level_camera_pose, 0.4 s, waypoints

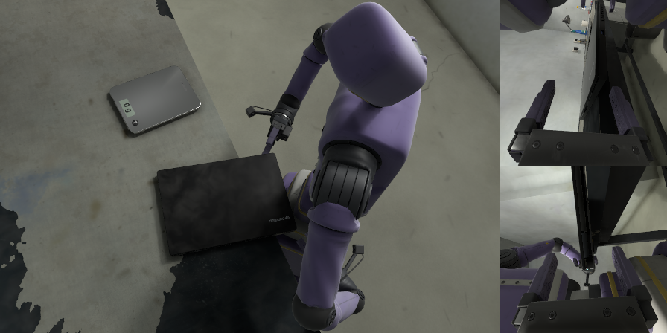R 178 939 506, -41 0 -91, 0 100 0, 68. L 268 919 237, -59 -3 81, -3 100 2, 68. Camera 951, 12 90 42, 99 -14 0
R545735376459500409500600500068 L567730309441497581497600502068

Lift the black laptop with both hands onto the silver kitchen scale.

L565734311441500581500600500068
